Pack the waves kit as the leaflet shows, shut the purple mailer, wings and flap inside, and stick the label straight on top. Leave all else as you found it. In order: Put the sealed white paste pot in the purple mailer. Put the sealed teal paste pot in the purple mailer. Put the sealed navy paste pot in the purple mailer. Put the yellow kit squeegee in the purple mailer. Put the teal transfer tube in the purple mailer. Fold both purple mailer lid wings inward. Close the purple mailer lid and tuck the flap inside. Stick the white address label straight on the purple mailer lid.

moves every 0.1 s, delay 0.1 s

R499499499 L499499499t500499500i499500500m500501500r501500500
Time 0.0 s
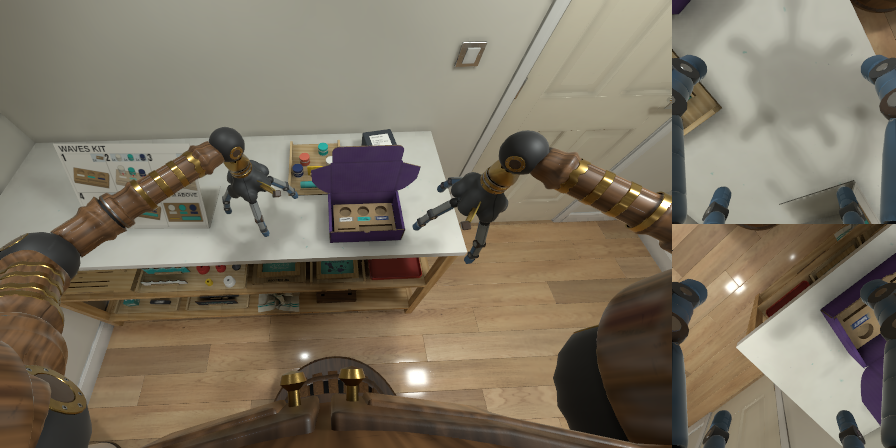C559 R581675356489599507483491598195t500390679i609500679m500609679r391500679e661599275 L439699389507599510522509403195t500610679i610500679m500390679r390500679e368623301

R500496502501500500500t500506500i494500500m500494500r506500500 L499497502501500500500t500494500i494500500m500506500r506500500
R501492508503499499500t500512500i489500500m500489500r511500500 L499495507t500488500i488500500m500512500r512500500
R502487514506497497500t500511500i489500500m500489500r511500500 L498492512503499501500t500489500i488500500m500512500r512500500
R502483519509495496500t500508500i489500500m500489500r511500500 L497489516506498501500t500492500i489500500m500511500r511500500
R502481521511493495500t500505500i489500500m500489500r511500500 L497487520508498501500t500495500i489500500m500511500r511500500
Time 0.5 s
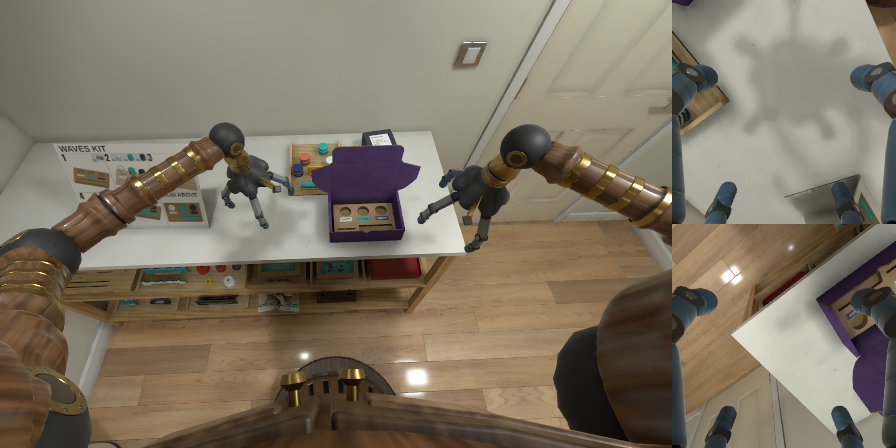C559 R582671361492599513479485597175t500402679i598500679m500598679r402500679e661598277 L438696394506599514523512403175t500597679i597500679m500403679r403500679e368622303

R501480521511493495500t500505500i489500500m500489500r511500500 L497485524509497502500t500495500i489500500m500511500r511500500e502493508
R502480522511494494500t500506500i489500500m500489500r511500500 L496484526510497502500t500494500i489500500m500511500r511500500e503492510
R503481522512494494500t500507500i489500500m500489500r511500500 L496483527510497501500t500492500i489500500m500511500r511500500e503494508
R502481522512494494500t500508500i489500500m500489500r511500500 L495483528509497500500t500492500i489500500m500511500r511500500e504495508
R502480522512494493500t500508500i489500500m500489500r511500500 L496483527509497500500t500491500i488500500m500512500r512500500e505495509
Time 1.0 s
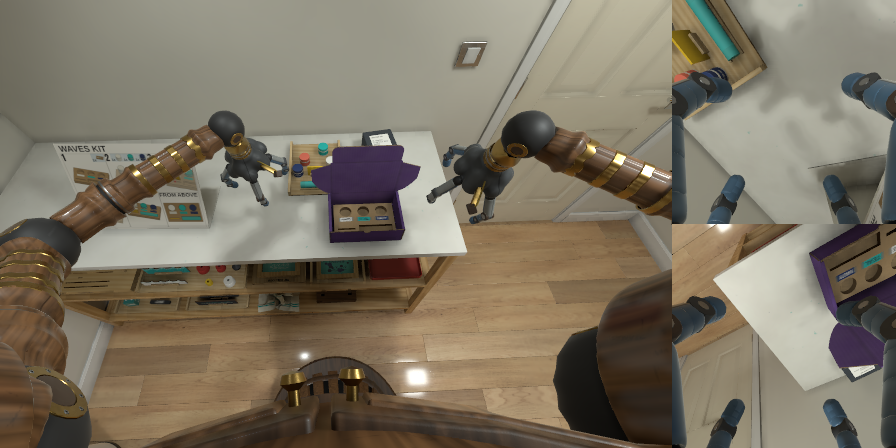C559 R585659376500594535463468587145t500414679i579500679m500579679r421500679e662591281 L436687411502595531528530409144t500586679i578500679m500422679r422500679e369618307

R502480522511494492500t500509500i489500500m500489500r511500500 L496482527508496500500t500491500i488500500m500512500r512500500e505495509
R502480522511494492500t500509500i489500500m500489500r511500500 L495483527508496499500t500491500i488500500m500512500r512500500e506495509
R502480523511494493500t500509500i488500500m500488500r512500500 L495484526507497499500t500491500i488500500m500512500r512500500
R502481522511494492500t500509500i488500500m500488500r512500500 L495485523507497499500t500491500i488500500m500512500r512500500
R503482520511495492500t500510500i488500500m500488500r512500500e497491511 L495487519506497499500t500489500i488500500m500512500r512500500
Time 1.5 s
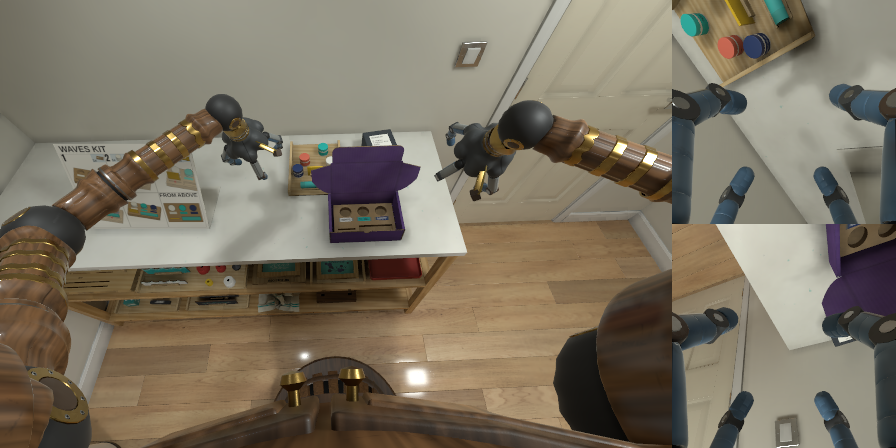C559 R586650389507585551450458576117t500426679i564500679m500564679r436500679e662586285 L434679425500591542534540415115t500573679i562500679m500438679r438500679e371616310

R502482519510496493500t500511500i487500500m500487500r513500500 L496488517505497499500t500488500i488500500m500512500r512500500
R501485516508497494500t500512500i487500500m500487500r513500500 L497490513503498499500t500488500i487500500m500513500r513500500
R501489512505498496500t500512500i487500500m500487500r513500500 L498493509t500487500i487500500m500513500r513500500
R500493506t500513500i487500500m500487500r513500500 L498496505t500487500i487500500m500513500r513500500
R500496501t500513499i487500499m500487499r513500499 L499498501t500487500i494500500m500506500r506500500
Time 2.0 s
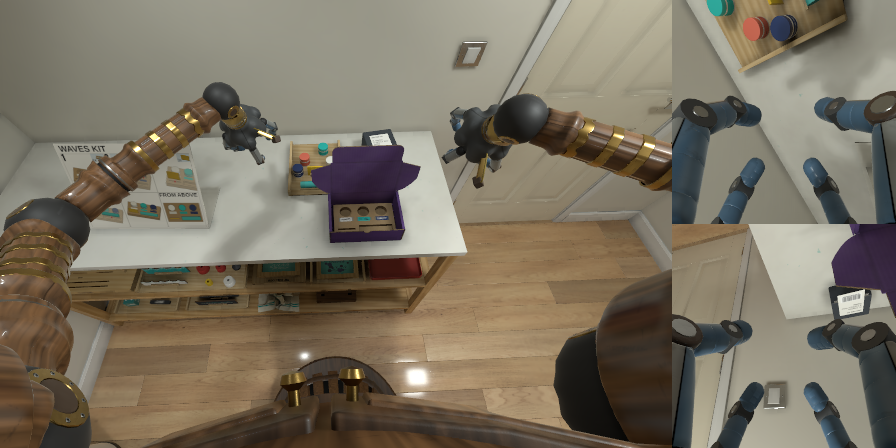C559 R588642398512577563440455566080t500444679i545500679m500545679r455500679e661582289 L433674433500588547538544418077t500554679i543500679m500457679r457500679e373614313

Rt500513499i486500499m500486499r514500499 Lt500487500i495500500m500505500r505500500
Rt500513500i487500500m500487500r513500500 Lt500496499i493500498m500507498r507500498
Rt500512500i493500500m500493500r507500500 Lt500488495i479500491m500522491r521500491
Rt500512500i495500500m500495500r505500500 Lt500496500i501500500m500499500r499500500
Rt500512500i497500500m500497500r503500500 Lt500492498i493500497m500506497r507500497
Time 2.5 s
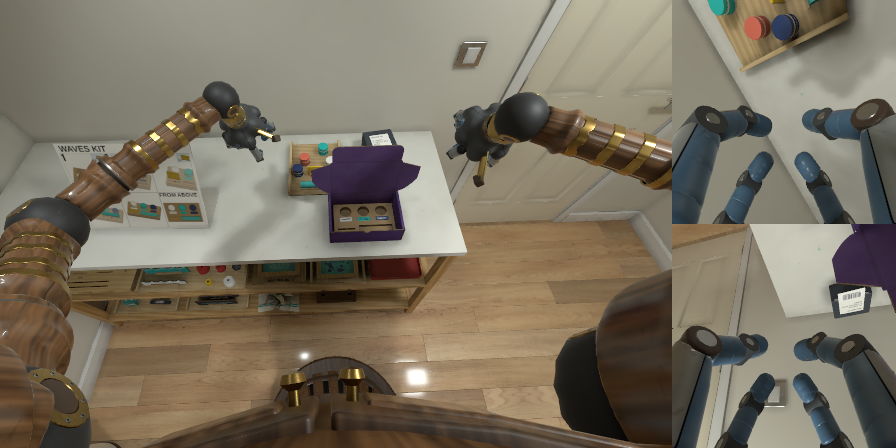C559 R588641399512577563441455566041t500467679i527500679m500527679r473500679e661582289 L433674433500588547537544418041t500535677i526500675m500474675r474500675e373614314

R498499498t500507497i486500494m500486494r514500494 L498499498t500504502i511500504m500489504r489500504
Rt500501500i498500500m500498500r502500500 Lt500502502
Rt500502499i497500498m500497498r503500498 Lt500503502
Rt500512495i488500493m500488493r512500493
Rt500501501i504500502m500504502r496500502
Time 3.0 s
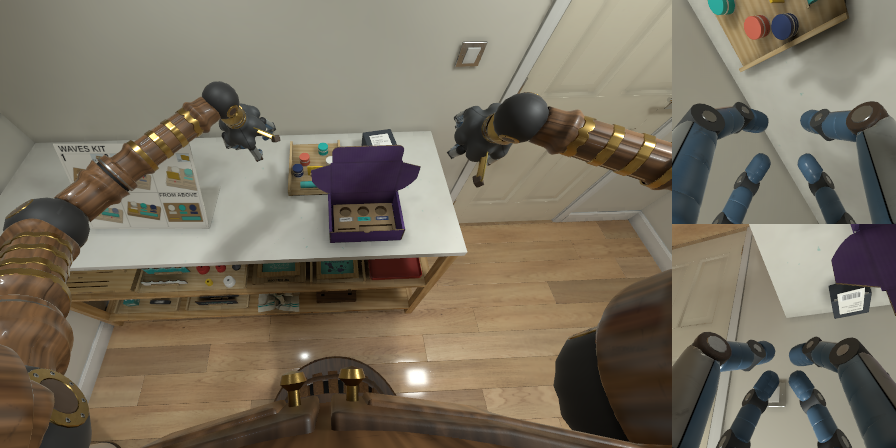C559 R588641398512577563441455566021t500477676i518500675m500518675r482500675e661582289 L433674433500588547537544418054t500537679i536500678m500464678r464500678e373614313

Rt500499501i501500501m500500501r500500501 B500500498
Rt500495504i510500505m500510505r490500505 B503500489
B507501473
Rt500499501 B511502456
B513502444
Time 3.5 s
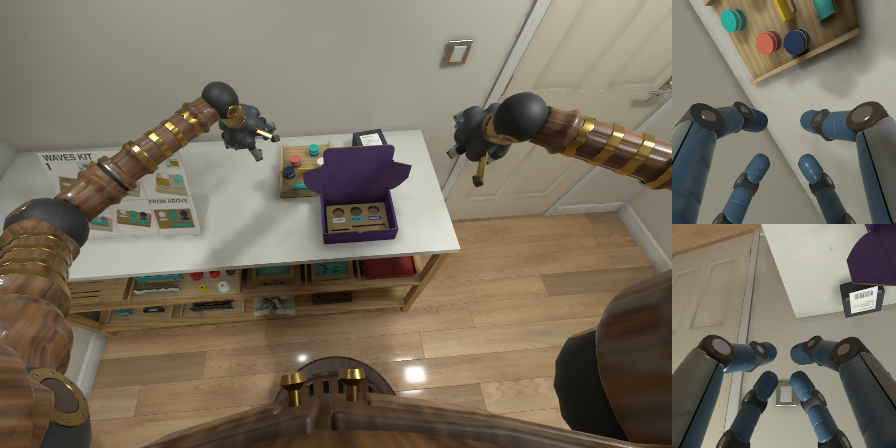C559 R588641399512577563441455566028t500475679i524500678m500524678r477500678e661582292 L433674433501588548538544418054t500537679i537500678m500464679r463500678e372614311

B515501439
B515501441
B513501448
B509501461
B505501478
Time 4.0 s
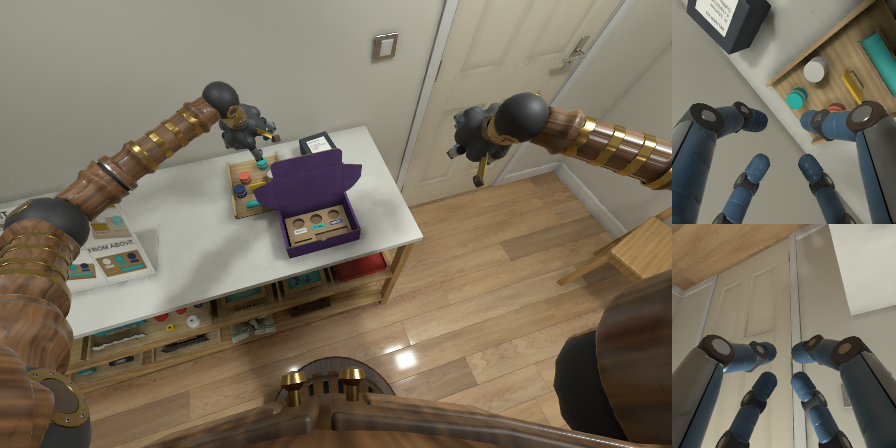C559 R588642398512577563441455566029t500475679i524500679m500524679r476500679e660582290 L433674433500588547537544418054t500537679i537500678m500464679r463500678e371614310

hold
hold
hold
hold
hold
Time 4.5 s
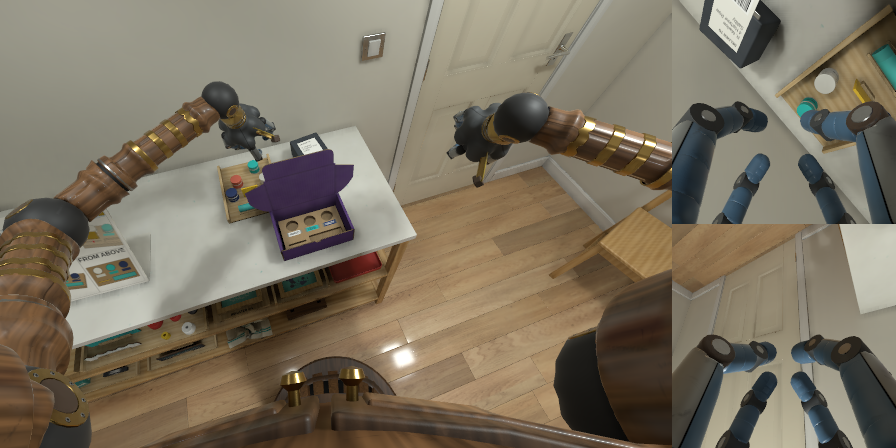C559 R588641398512577563441455566029t500475679i524500679m500524679r476500679e662582289 L433674433500588547538544418054t500537679i537500678m500464679r463500678e373614314

L499509499503500501500
L498519498507500502500
L498530497510500503500
L498537497511500503500e505527483
L499543498e509523489
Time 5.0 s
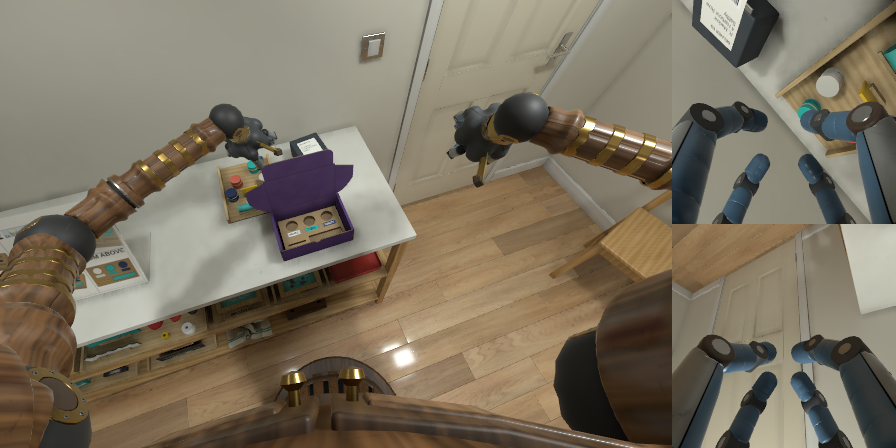C559 R588641398512577563441455566029t500475679i524500679m500524679r476500679e661582289 L432684433497583556536553423054t500537679i537500678m500464679r463500678e373621309

R499499499 L498544499500500500500e512516497
L498540500494500498500e514506507
L498533500490500497500e515499513
L499524500492500497500e513497513
L499516499495500498500
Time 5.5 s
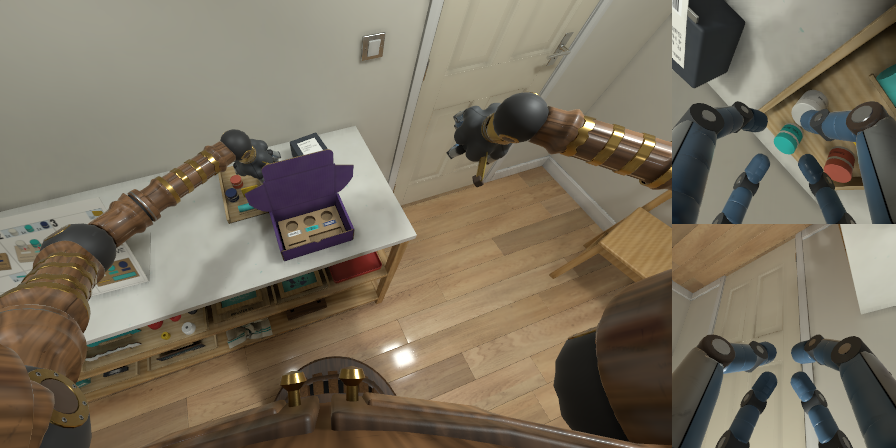C559 R588641398512577563441455566029t500475679i524500679m500524679r476500679e661582289 L432706433499586551537547420054t500537679i537500678m500464679r463500678e379627308

L499508498497500499500
hold
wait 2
L499499499
hold
hold
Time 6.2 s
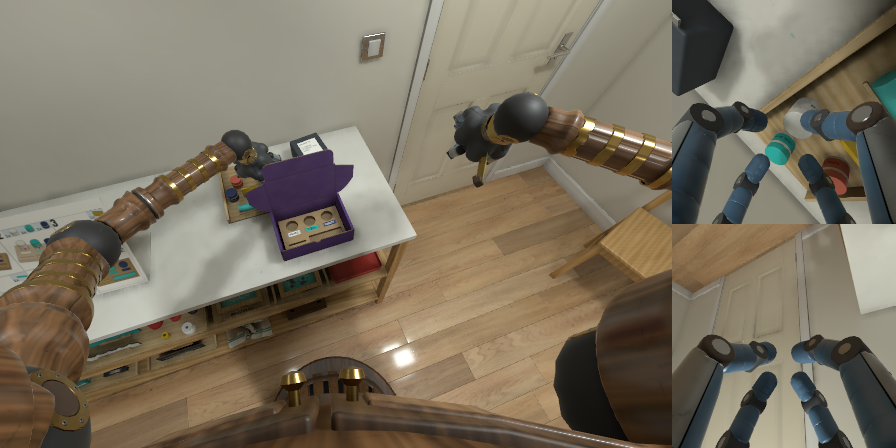C559 R588641398512577563441455566029t500475679i524500679m500524679r476500679e661582289 L432709433500588547538544418054t500537679i537500678m500464679r463500678e381627310

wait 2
L499504499
L498510499
L498516499
L498520499
L498518499
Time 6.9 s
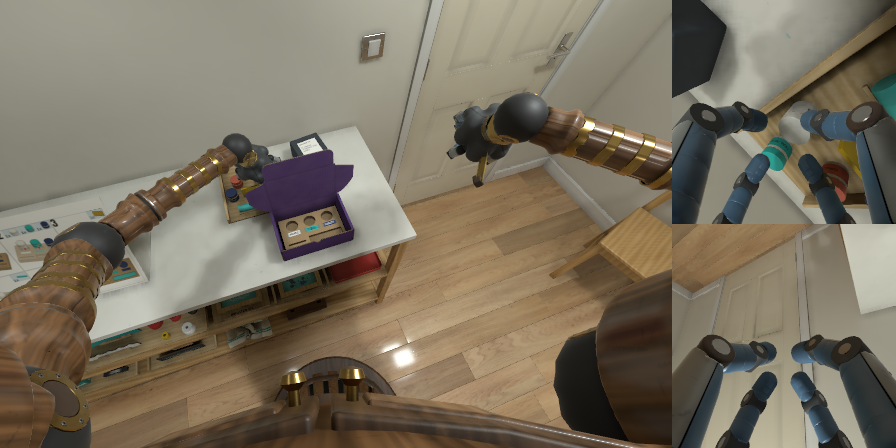C559 R588641398512577563441455566029t500475679i524500679m500524679r476500679e661582289 L431714434500588547538544418054t500537679i537500678m500464679r463500678e383629310

L499513499
L499506499
hold
hold
L499499498t500497500i498500500m500502500r502500500
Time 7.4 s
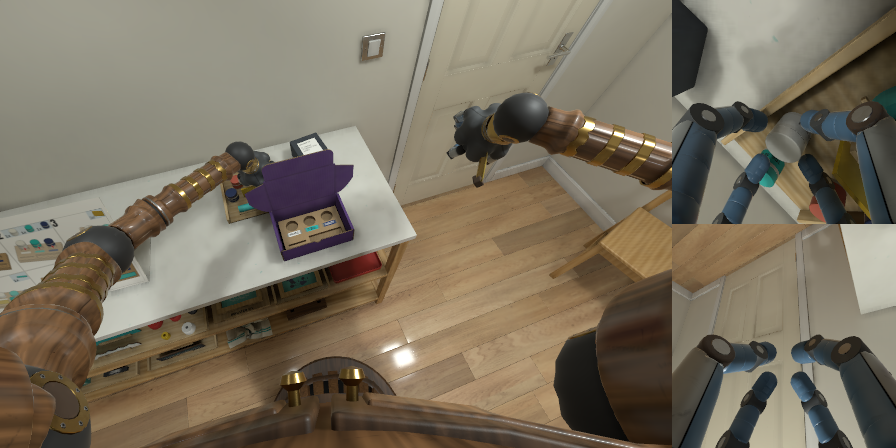C559 R588641398512577563441455566029t500475679i524500679m500524679r476500679e661582289 L431720434500588547538544418054t500537679i537500678m500464679r463500678e385631309

Lt500491500i492500500m500508500r507500500
Lt500488500i489500500m500511500r511500500
Lt500494500i489500500m500510500r511500500
Lt500500499i495500500m500500499r505500500
Lt500495497i497500498m500505497r502500498
Lt500491497i493500496m500510495r506500496
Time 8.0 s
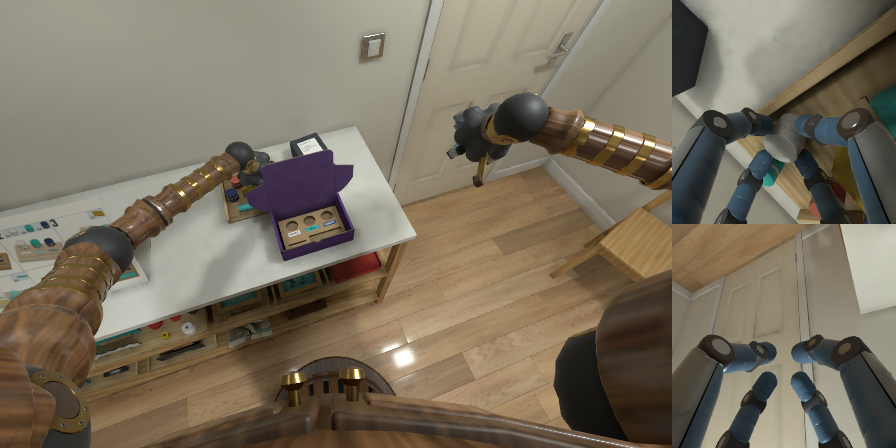C559 R588641398512577563441455566029t500475679i524500679m500524679r476500679e661582289 L431720434500588547538544418042t500530680i529500680m500469680r471500680e385631309

Lt500489496i489500494m500515494r511500494
Li488500494m500515494r512500494
hold
hold
L499488498r511500495e496494503
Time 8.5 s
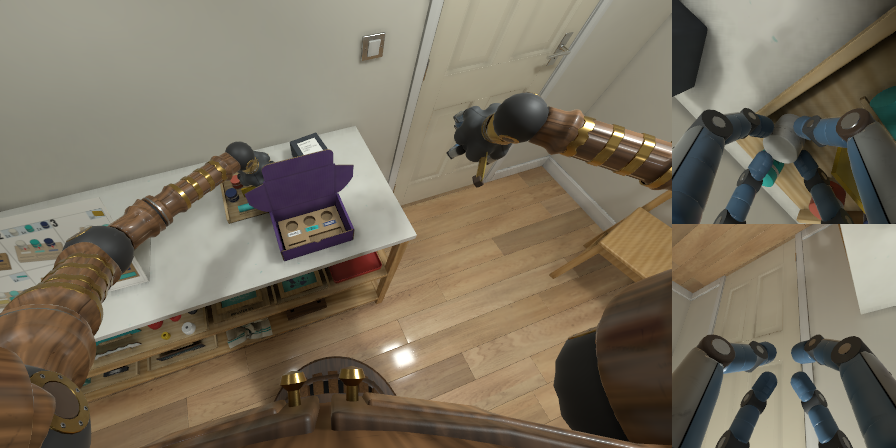C559 R588641398512577563441455566029t500475679i524500679m500524679r476500679e661582289 L431720433500588547538544418039t500528679i528500679m500469679r472500678e385631309

L497475497500499499500e491491502
L494462493500496497500e485490496
L492455488500493495500e481491492
L489450484500492495500e479492490
L489449483500492495500e480492489
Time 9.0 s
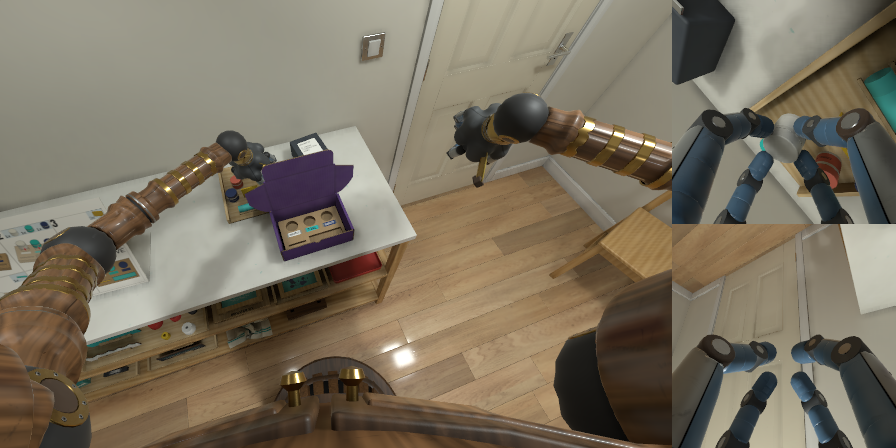C559 R588641398512577563441455566029t500475679i524500679m500524679r476500679e661582289 L428702430501588548546542422039t500528679i528500678m500469679r472500678e375627305

L489449481500492495500e481491489
R499499499 L489451479499492495500e482491490
L490453475499492496500e483492489
L493456470499492496500e485494487
L498462462499492496500e487500484
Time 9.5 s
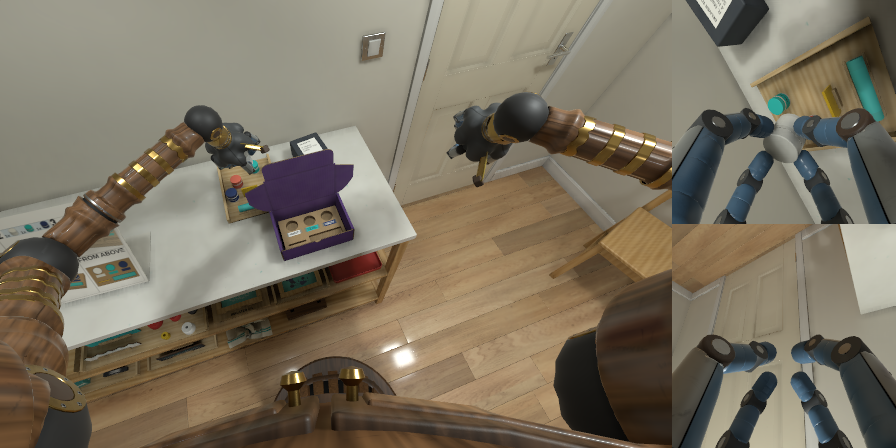C559 R588641398512577563441455566029t500475679i524500679m500524679r476500679e661582289 L424678420501588548559538429039t500528679i528500678m500469679r472500678e366624298

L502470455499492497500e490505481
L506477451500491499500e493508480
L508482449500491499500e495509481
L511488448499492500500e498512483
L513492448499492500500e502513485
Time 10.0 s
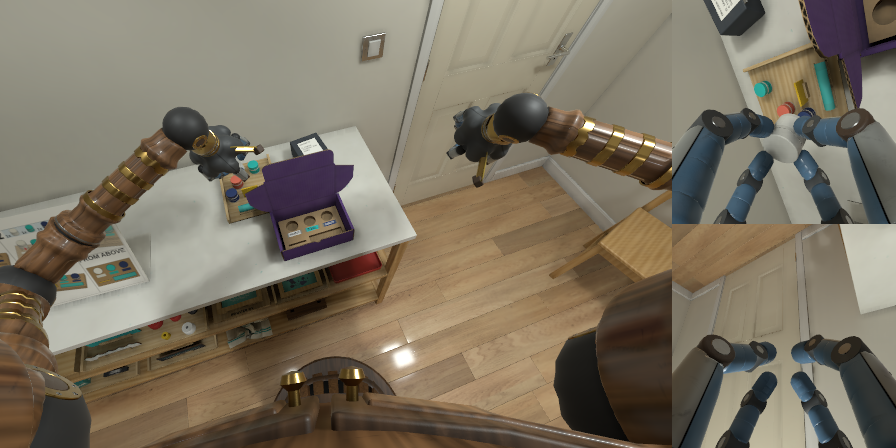C559 R588641399512577563441455566029t500475679i524500679m500524679r476500679e661582289 L425662396498587549572536440039t500528679i528500678m500469679r472500678e360628286

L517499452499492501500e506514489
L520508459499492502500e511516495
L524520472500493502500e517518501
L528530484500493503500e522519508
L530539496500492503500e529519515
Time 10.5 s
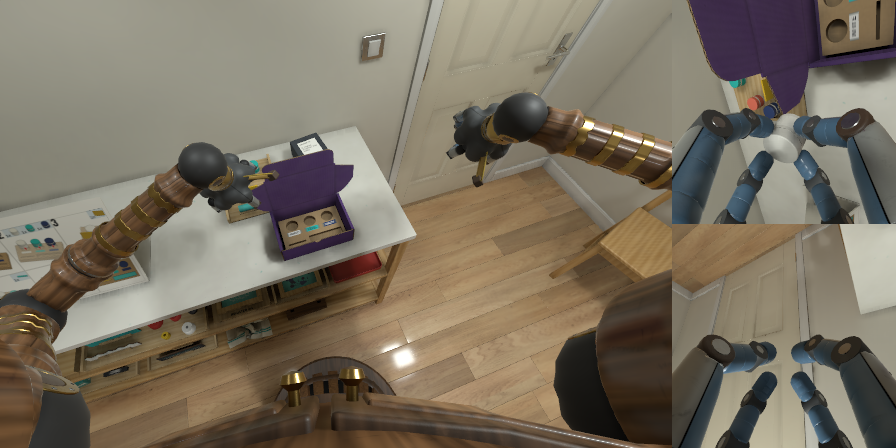C559 R588641399512577563441455566029t500475679i524500679m500524679r476500679e661582290 L436666373488587548579538452024t500521676i521500675m500478676r478500676e366638281

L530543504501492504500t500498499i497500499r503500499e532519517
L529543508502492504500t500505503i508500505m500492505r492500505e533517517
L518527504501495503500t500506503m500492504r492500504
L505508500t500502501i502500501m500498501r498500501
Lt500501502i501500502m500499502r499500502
